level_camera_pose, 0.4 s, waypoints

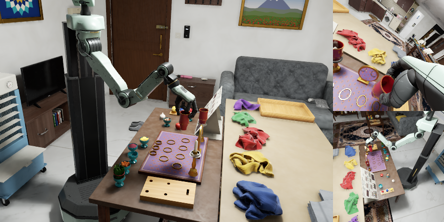R 128 559 1299, -1 100 1, 93 1 -36, 48, tips 20 20 149, 31 88 150, 8 87 150, -13 52 68. Base. Camera 1642, 2 39 92, 100 -5 0
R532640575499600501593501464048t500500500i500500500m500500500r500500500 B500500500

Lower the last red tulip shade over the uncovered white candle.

R545632540500600500592500461033t501516498i499492499m500492498r500499501
